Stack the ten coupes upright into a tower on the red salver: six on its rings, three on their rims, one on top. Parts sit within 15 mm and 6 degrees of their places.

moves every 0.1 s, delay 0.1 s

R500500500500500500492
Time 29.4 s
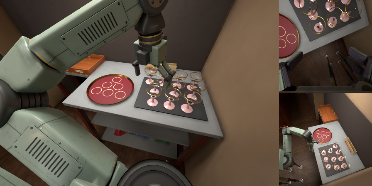C543 R513559331512599510579497439120e435539285

R501503505501498500500
R504507513502496499500
R507511523504494498500
R510515531505492497500
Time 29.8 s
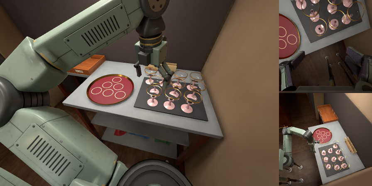C543 R514561335512598513581497442112e436539286

R511519536506490496500
R511520538507489496500
R511519538508489497500e505512518
R512518538508489497500e506517523
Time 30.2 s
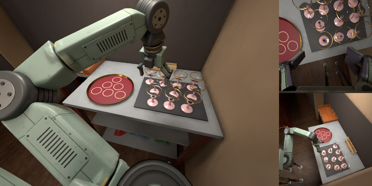C543 R519570353514596525590498456112e438542293

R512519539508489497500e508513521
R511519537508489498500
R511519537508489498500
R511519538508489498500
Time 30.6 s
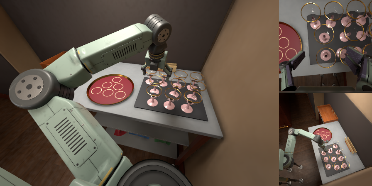C543 R525579369512592537596499472112e443545301

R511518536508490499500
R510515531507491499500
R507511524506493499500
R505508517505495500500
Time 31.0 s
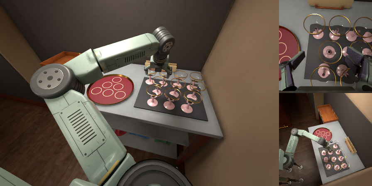C543 R529585383507588547599500485112e448545307

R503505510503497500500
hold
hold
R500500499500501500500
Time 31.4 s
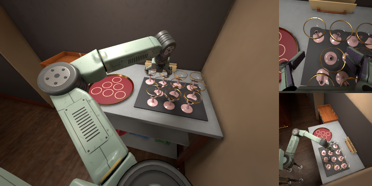C543 R529587385506587549599500488112e449546308

R502500499500507500500
R504500498500514500500
R505500498500518500500
R506499498500519500500
